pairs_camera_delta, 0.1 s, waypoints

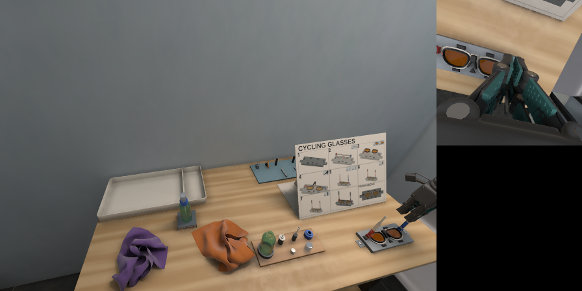R 671 239 654, -2 74 67, 98 -12 16, 3. Base. Camera 678, 0 -81 -59

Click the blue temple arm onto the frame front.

position x=+0 y=+13 z=+10 rotation rx=+0.0 ry=+0.0 rz=-0.1 grip=-3 | base forward=+0 left=+0 turn_left=+0.0
